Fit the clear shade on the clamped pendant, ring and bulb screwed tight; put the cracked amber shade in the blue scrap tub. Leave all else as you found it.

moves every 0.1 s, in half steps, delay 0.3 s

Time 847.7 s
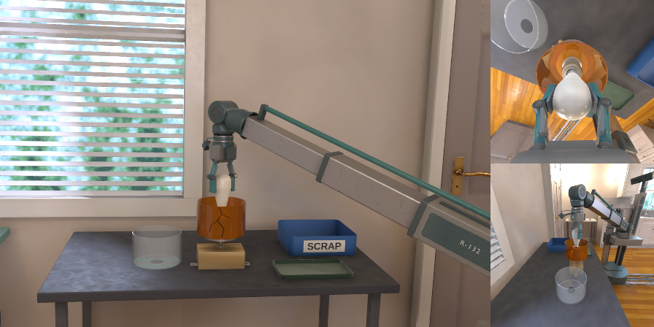C508 R486578663500600499582500558054e505531649

R532430497500634509500
R547452496498638514500
R561470496497638520500
R569482494494638523500
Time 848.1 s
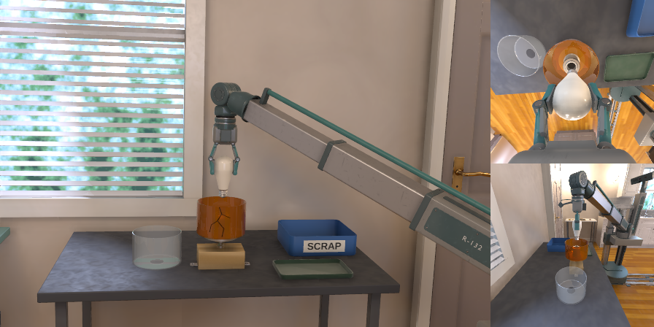C508 R487564663498600500600502501054e506518649

R571486493489638526500
R573490494485638528500
R571498495482636530500
R571510495477636530500
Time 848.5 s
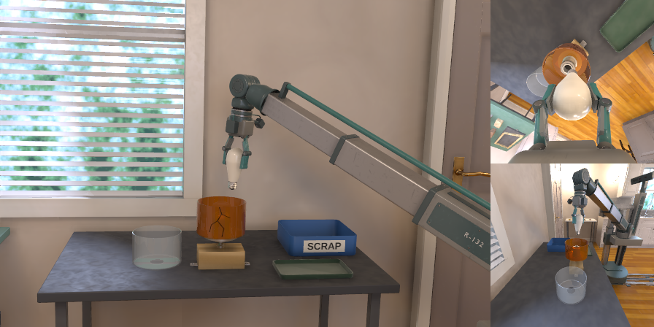C508 R497559662488599503572510431054e519513647

R573528494471634531500
R573542494467634533500
R573554494464632534500
R573560494460632536500
